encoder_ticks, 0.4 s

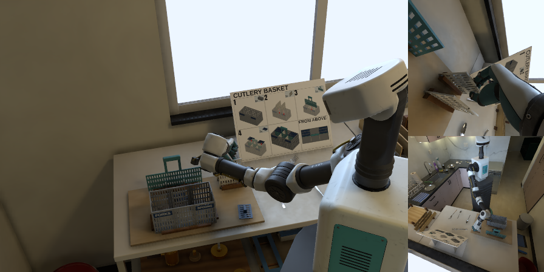R joints 41 16 44 -34 -76 38, 527 -515 94, -40 -31 -86, 61 -79 0, 9, tips 15 34 124, 24 58 126, 6 58 125, -10 40 66, -22 39 60. Torso joints 458. Base. Camera -45 681 1129, 42 -72 -56, -89 -46 -7
2512,2226,2549,1658,1181,2484,9,15,34,124,24,58,126,6,58,125,-10,40,66,-22,39,60,458,0,0,2048

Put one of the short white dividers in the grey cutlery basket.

2512,2226,2549,1658,1181,2484,0,15,41,124,24,51,126,6,51,125,-10,40,66,-22,39,60,458,0,0,2048
